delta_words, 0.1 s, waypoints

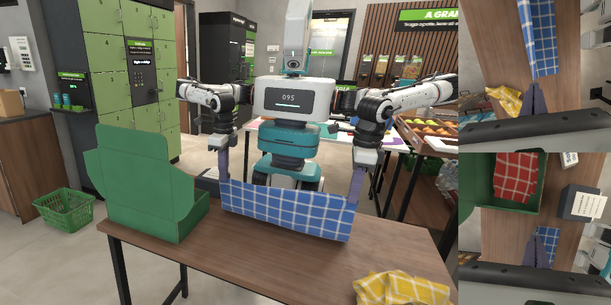R -11 392 772, 2 100 4, 40 -5 91, 2. L 361 371 611, 2 100 5, 40 -6 92, 2. Base. Camera 558, 1 36 93, 100 -2 0

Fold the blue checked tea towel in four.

R left 4 down 5 near 7 tipnear 2 tipleft 1 close 2 L left 3 down 6 near 7 tipnear 3 tipleft 1 open 2 B500500500
